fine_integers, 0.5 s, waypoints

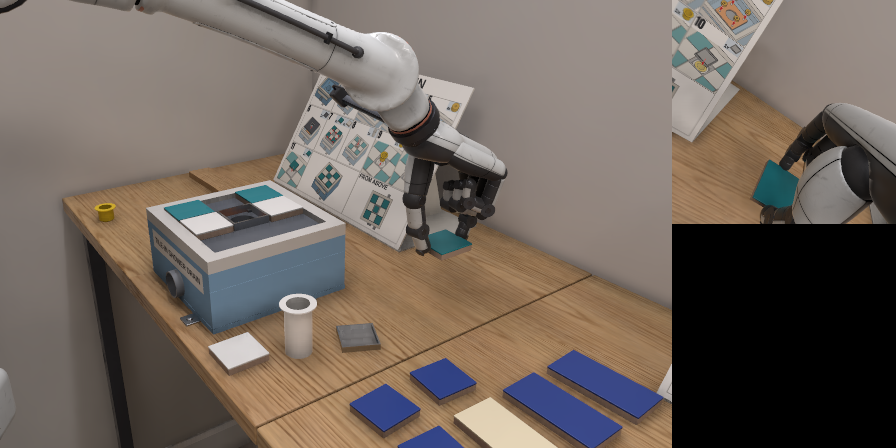R 366 -674 99, 2 -3 -100, 50 -86 3, 33, tips 21 28 177, 22 101 178, 9 63 89, -14 60 80, -31 59 72. Base. Camera -471 -483 492, 91 -4 -41, -3 -100 1
36597,-67413,9871,30046,8072,153,3323,2104,2772,17656,2179,10149,17788,931,6302,8922,-1443,5990,7989,-3118,5921,7242,0,0,0

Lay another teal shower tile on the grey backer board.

38091,-56666,14647,30304,8021,97,1818,2209,4139,17452,2256,8902,17616,931,6284,8924,-1444,6135,7914,-3033,5861,7320,-1,7,-1
